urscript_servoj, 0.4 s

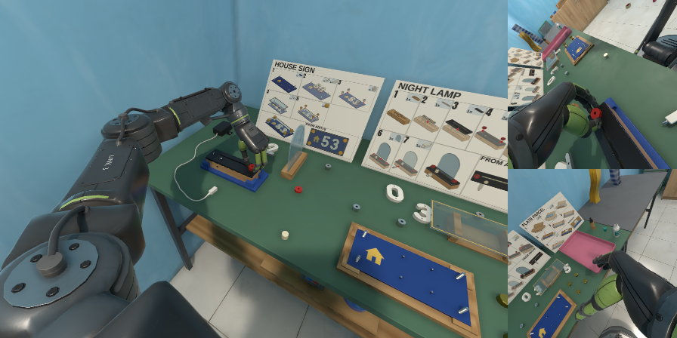R joints 77 115 -36 138 -82 76 -65, 323 -363 1107, 55 52 -65, 46 -84 -27, 96, tips 15 -12 123, 21 106 124, 4 106 125, -13 107 122, -28 104 102. L joints 79 57 -79 58 121 -89 -94, 502 393 848, 2 -1 -100, 4 100 0, 16, tips 17 -30 123, 24 -63 125, 6 -60 126, -10 -43 56, -22 -42 51. Torso joints 329. Base. Head 39 41. Camera 86 53 1305, 58 47 -66, 63 -78 0
servoj([1.3458, 2.0005, -0.6251, 2.4075, -1.4344, 1.3201, -1.1350]) # right
rq_move(0) # right
set_thumb([0.015, -0.012, 0.123]) # right
set_index([0.021, 0.106, 0.124]) # right
set_middle([0.004, 0.106, 0.125]) # right
set_ring([-0.013, 0.107, 0.122]) # right
set_little([-0.028, 0.104, 0.102]) # right
servoj([1.3795, 1.0028, -1.3806, 1.0047, 2.1193, -1.5610, -1.6422]) # left
rq_move(211) # left
set_thumb([0.017, -0.030, 0.123]) # left
set_index([0.024, -0.063, 0.125]) # left
set_middle([0.006, -0.060, 0.126]) # left
set_ring([-0.010, -0.043, 0.056]) # left
set_little([-0.022, -0.042, 0.051]) # left
set_torso([0.329])
set_base([0.000, 0.000, 0.0000])
set_head([0.6777, 0.7211])

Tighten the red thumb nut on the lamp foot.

servoj([1.3958, 0.9262, -1.3815, 0.8951, 2.0889, -1.6921, -1.7941]) # left
rq_move(199) # left
set_thumb([0.017, -0.026, 0.124]) # left
set_index([0.024, -0.067, 0.125]) # left
set_middle([0.006, -0.063, 0.126]) # left
set_little([-0.021, -0.041, 0.051]) # left
set_base([0.000, 0.000, 0.0002])
